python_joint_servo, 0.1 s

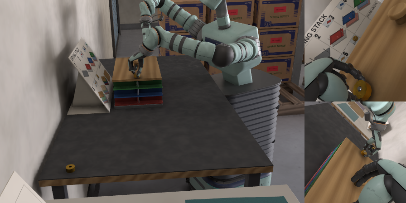R joints 141 75 -103 112 136 -56 16, 498 -95 1046, 1 1 -100, 53 85 1, 45, tips 13 11 105, 17 68 105, 3 68 105. L joints 100 59 -61 85 111 -78 33, 644 126 980, 0 0 -100, -77 64 0, 3, tips -1 -30 103, 26 -54 106, 5 -37 59. Torso joints 139. Base. Camera 1120 1454 1444, -35 -85 -39, -92 39 -3
right.servo_j([2.454, 1.308, -1.790, 1.955, 2.381, -0.970, 0.281])
right.gripper.move(0.045)
right.move_thumb(0.013, 0.011, 0.105)
right.move_index(0.017, 0.068, 0.105)
right.move_middle(0.003, 0.068, 0.105)
left.servo_j([1.741, 1.028, -1.066, 1.487, 1.934, -1.363, 0.567])
left.gripper.move(0.003)
left.move_thumb(-0.001, -0.030, 0.103)
left.move_index(0.026, -0.054, 0.106)
left.move_middle(0.005, -0.037, 0.059)
torso.move(0.139)
base.move(0.000, 0.000, 0.000)

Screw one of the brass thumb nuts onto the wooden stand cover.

right.move_thumb(0.013, 0.010, 0.105)
right.move_index(0.017, 0.067, 0.105)
left.servo_j([1.741, 1.029, -1.067, 1.490, 1.935, -1.365, 0.567])
left.gripper.move(0.009)
left.move_thumb(-0.004, -0.024, 0.103)
left.move_index(0.028, -0.055, 0.105)
